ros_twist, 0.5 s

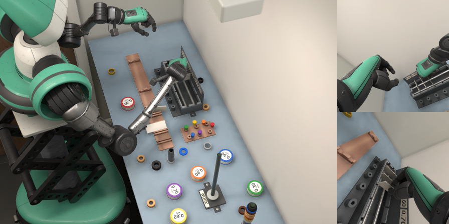R 560 -83 79, 35 2 -94, 24 97 11, 0, tips 15 41 124, 16 54 126, 6 45 63, -10 42 56, -22 42 51. L 478 24 287, 44 -10 -89, -88 16 -45, 7, tips 15 -31 125, 15 -63 126, 6 -43 74, -10 -40 66, -21 -39 60. Base. Camera -88 -1178 1540, 28 52 -80, 88 -48 0

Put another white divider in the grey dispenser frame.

right_twist: {linear: {x: 0.004, y: -0.006, z: -0.018}, angular: {x: 0.04, y: 0.00, z: 0.00}}
right_gripper: {position: 0.000}
right_thumb: {thumb_x: 0.000, thumb_y: 0.000, thumb_z: 0.000}
right_index: {index_x: 0.000, index_y: 0.000, index_z: 0.000}
right_middle: {middle_x: 0.000, middle_y: 0.000, middle_z: 0.000}
right_ring: {ring_x: 0.000, ring_y: 0.000, ring_z: 0.000}
right_little: {little_x: 0.000, little_y: 0.000, little_z: 0.000}
left_twist: {linear: {x: 0.000, y: 0.000, z: 0.000}, angular: {x: 0.00, y: 0.00, z: 0.00}}
left_gripper: {position: 0.007}
left_thumb: {thumb_x: 0.000, thumb_y: 0.000, thumb_z: 0.000}
left_index: {index_x: 0.000, index_y: 0.000, index_z: 0.000}
left_middle: {middle_x: 0.000, middle_y: 0.000, middle_z: 0.000}
left_ring: {ring_x: 0.000, ring_y: 0.000, ring_z: 0.000}
left_little: {little_x: 0.000, little_y: 0.000, little_z: 0.000}
cmd_vel: {linear: {x: 0.000, y: 0.000}, angular: {z: 0.000}}
